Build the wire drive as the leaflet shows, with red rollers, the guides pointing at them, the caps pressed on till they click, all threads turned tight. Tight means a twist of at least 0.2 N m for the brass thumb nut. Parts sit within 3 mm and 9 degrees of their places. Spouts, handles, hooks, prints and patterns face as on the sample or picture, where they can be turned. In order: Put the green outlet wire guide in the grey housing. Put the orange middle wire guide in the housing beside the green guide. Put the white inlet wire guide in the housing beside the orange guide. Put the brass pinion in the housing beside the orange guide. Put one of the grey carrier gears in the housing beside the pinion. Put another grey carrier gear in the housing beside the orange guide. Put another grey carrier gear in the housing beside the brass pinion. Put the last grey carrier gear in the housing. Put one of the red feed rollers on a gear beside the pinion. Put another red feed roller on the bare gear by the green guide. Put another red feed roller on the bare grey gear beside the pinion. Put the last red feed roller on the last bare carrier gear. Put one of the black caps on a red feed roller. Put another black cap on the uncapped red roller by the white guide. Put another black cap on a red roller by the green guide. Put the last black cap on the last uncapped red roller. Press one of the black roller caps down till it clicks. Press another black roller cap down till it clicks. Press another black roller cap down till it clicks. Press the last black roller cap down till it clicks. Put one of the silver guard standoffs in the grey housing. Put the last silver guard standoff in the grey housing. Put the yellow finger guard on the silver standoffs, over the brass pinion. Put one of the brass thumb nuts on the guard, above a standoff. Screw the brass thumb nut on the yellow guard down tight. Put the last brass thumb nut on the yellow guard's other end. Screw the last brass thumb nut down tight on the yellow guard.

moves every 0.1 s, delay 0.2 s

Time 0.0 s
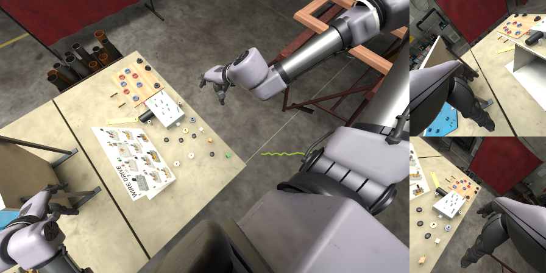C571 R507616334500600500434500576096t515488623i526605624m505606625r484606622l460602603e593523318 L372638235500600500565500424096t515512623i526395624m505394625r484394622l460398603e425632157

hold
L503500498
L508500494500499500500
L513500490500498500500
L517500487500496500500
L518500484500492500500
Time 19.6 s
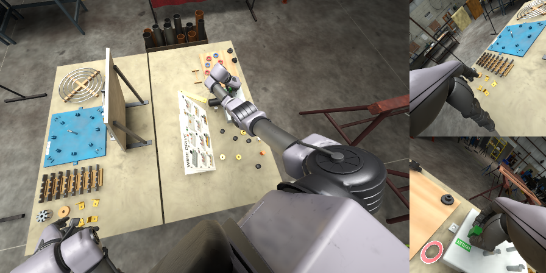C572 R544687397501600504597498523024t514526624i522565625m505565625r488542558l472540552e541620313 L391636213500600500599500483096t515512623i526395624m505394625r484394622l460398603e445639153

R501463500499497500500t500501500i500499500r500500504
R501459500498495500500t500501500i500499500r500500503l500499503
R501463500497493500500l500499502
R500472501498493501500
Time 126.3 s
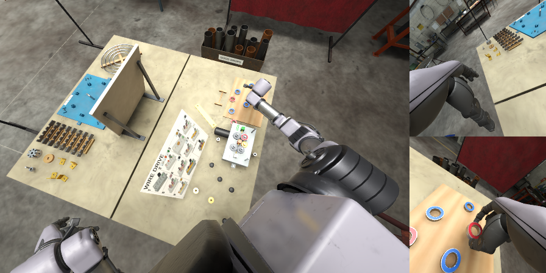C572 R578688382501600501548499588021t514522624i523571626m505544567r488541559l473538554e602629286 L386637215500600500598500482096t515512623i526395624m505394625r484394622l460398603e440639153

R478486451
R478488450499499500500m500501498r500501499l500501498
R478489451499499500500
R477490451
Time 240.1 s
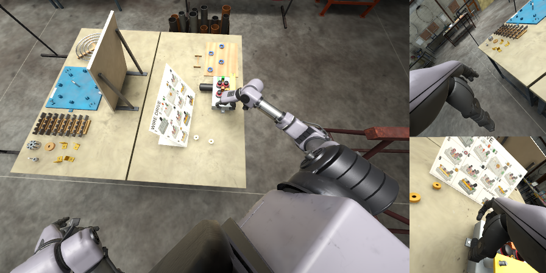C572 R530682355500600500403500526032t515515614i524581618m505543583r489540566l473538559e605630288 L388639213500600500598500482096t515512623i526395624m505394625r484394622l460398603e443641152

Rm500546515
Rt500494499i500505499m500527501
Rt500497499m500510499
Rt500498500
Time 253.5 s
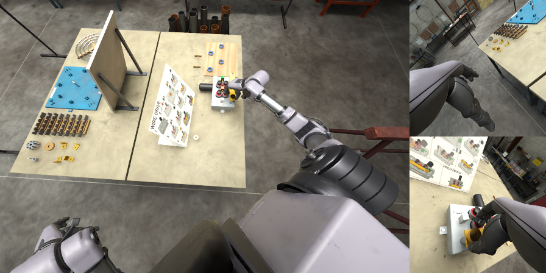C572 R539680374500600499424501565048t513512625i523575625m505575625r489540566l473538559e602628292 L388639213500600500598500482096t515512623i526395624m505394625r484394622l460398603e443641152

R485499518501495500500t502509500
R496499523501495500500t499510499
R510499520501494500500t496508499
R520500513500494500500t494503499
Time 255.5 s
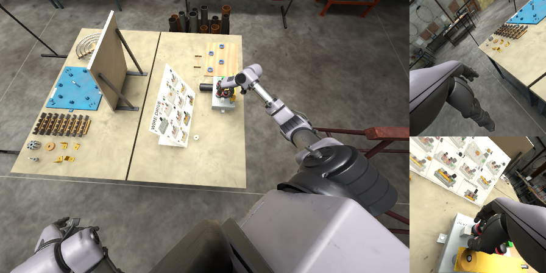C572 R531680379500600499405500532039t515520624i523575625m505575625r489540566l473538559e590629301 L388639213500600500598500482096t515512623i526395624m505394625r484394622l460398603e443641152

R517500503500494500500
R517500497500494500500
R516500491500495500500
R513501487500495500500
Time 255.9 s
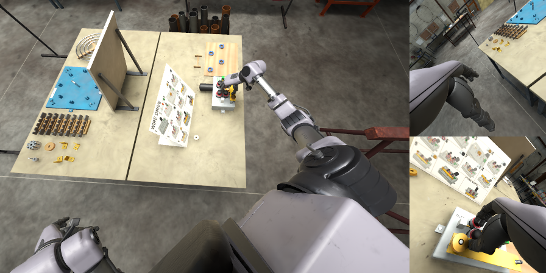C572 R538680381500600499403500524041t515519624i523575625m505575625r489540566l473538559e593625304 L388639213500600500598500482096t515512623i526395624m505394625r484394622l460398603e443641152

R508501484500495500500
R505501483500495500500
R504502487t501500501
R505503494
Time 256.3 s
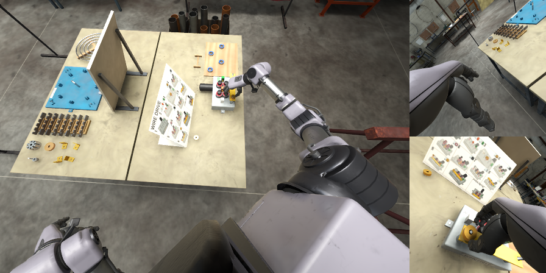C572 R542680375500600500401500516042t514518624i523575625m505575625r489540566l473538559e601622301 L388639213500600500598500482096t515512623i526395624m505394625r484394622l460398603e443641152

R504502498
hold
hold
Rt500500499
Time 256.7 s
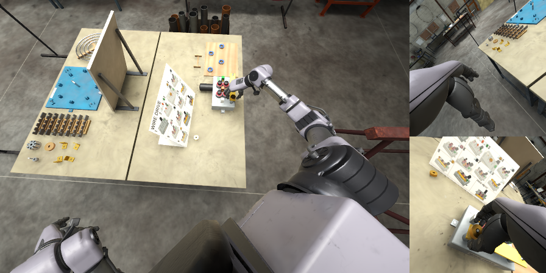C572 R543681373500600500401500516041t515518625i523575625m505575625r489540566l473538559e603621300 L388639213500600500598500482096t515512623i526395624m505394625r484394622l460398603e443641152

R499500501
R497499502
R495497502
R492498496
R491499489
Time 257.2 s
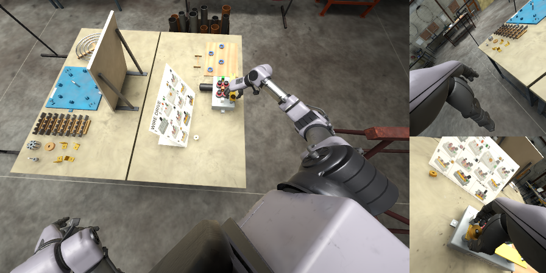C572 R542680374500600500401500516041t515518624i523575625m505575625r489540566l473538559e602622301 L388639213500600500598500482096t515512623i526395624m505394625r484394622l460398603e443641152

R488501488
R484500492t501503500
R482500498
R481500503t500505500
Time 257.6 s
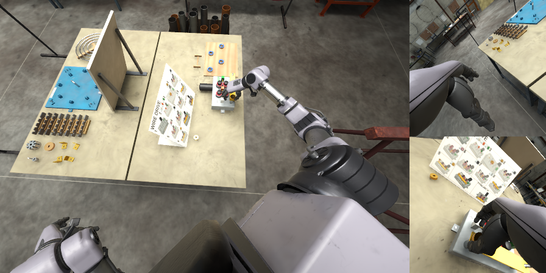C572 R538680370500600500401500516044t515515624i523575625m505575625r489540566l473538559e601624299 L388639213500600500598500482096t515512623i526395624m505394625r484394622l460398603e443641152

R483499509
R487499515t499505500
R494500519
R501500519t499500500
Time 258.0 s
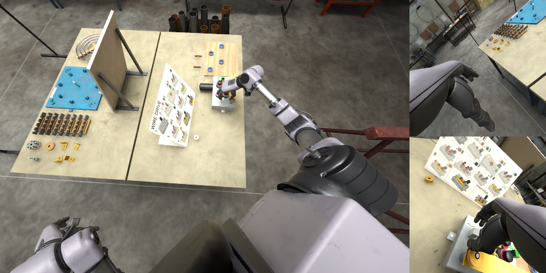C572 R531680373500600500401500516040t516520624i523575625m505575625r489540566l473538560e592628300 L388639213500600500598500482096t515512623i526395624m505394625r484394622l460398603e443641153

R508500517t500498500
R514500514
R518500507
R519500501t500499500
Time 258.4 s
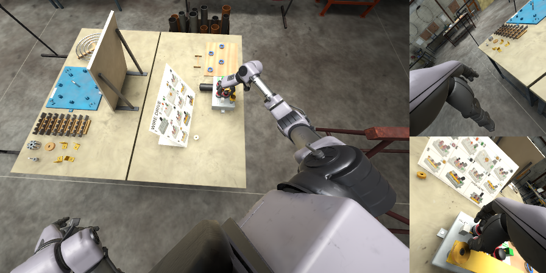C572 R533680380500600499401500516040t515520624i523575625m505575625r489540566l473538559e588627305 L388639213500600500598500482096t515512623i526395624m505394625r484394622l460398603e443641152

R517500494
R514500489t500499500
R509500485
R504501483
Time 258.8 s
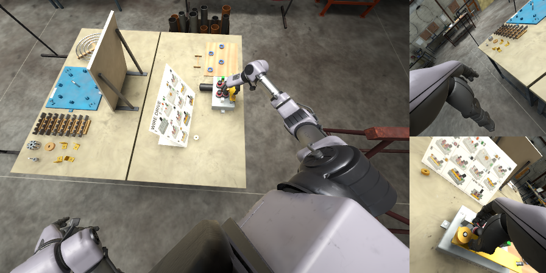C572 R540680379500600500401500516041t514519624i523575625m505575625r489540566l473538559e596624303 L388639213500600500598500482096t515512623i526395624m505394625r484394622l460398603e443641152

R498501482
R493500484
R488500489t502502500
R485500493
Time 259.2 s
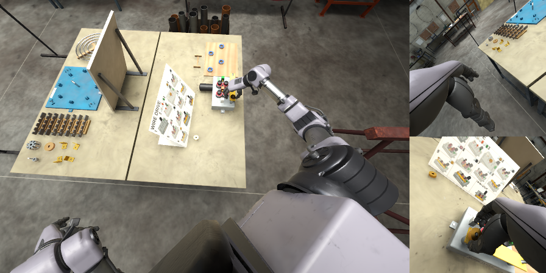C572 R540680372500600500401500516044t514516624i523575625m505575625r489540566l473538559e602623300 L388639213500600500598500482096t515512623i526395624m505394625r484394622l460398603e443641152

R483500498t501504500
R481499502
R483499509t500505500
R487500515t499504500
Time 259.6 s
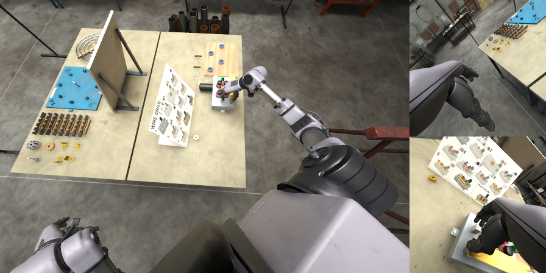C572 R534680370500600500401500516043t517517625i523575625m505575625r489540566l473538559e597627299 L388639213500600500598500482096t515512623i526395624m505394625r484394622l460398603e443641153

R494500518t498502500
R500500519t499499500
R508500518t499498500
R514500514
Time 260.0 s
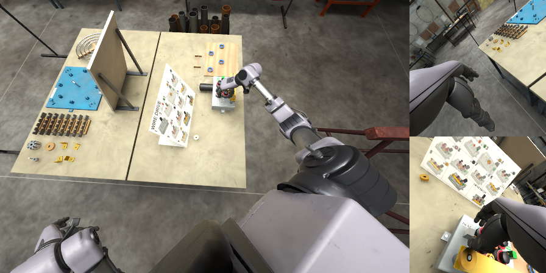C572 R531680377500600499401500516039t515521625i523575625m505575625r489540566l473538559e588628303 L388639213500600500598500482096t515512623i526395624m505394625r484394622l460398603e443641153

R518500507
R519500500
R517500494
R514500489
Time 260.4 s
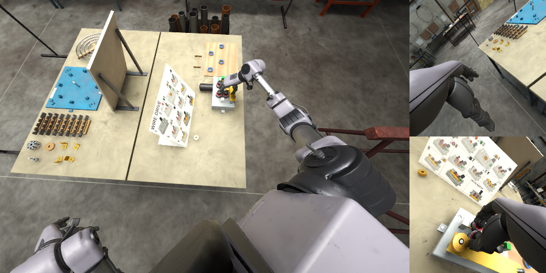C572 R537680380500600500401500516041t515519625i523575625m505575625r489540566l473538559e591625305 L388639213500600500598500482096t515512623i526395624m505394625r484394622l460398603e443641152

R510500485
R506501484
R505502487t502500500
R505502493
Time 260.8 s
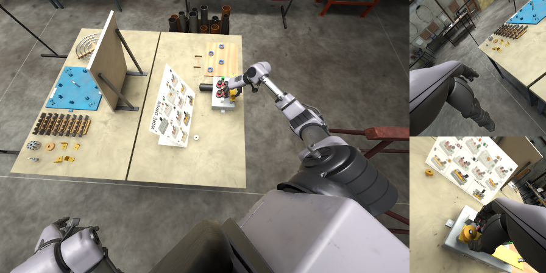C572 R542680375500600500401500516042t514518625i523575625m505575625r489540566l473538559e600622301 L388639213500600500598500482096t515512623i526395624m505394625r484394622l460398603e443641152

R504501498
hold
hold
hold
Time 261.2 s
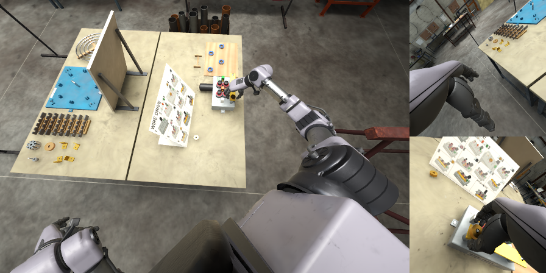C572 R543681373500600500401500516041t515518625i523575625m505575625r489540566l473538559e603621300 L388639213500600500598500482096t515512623i526395624m505394625r484394622l460398603e443641152

Rt500504500i500497500m500496500
Rt500505500i500495500m500495500
Rt499505500i500495500m500495500
Rt499505500i500495500m500495500
Rt500505500i500495500m500495500
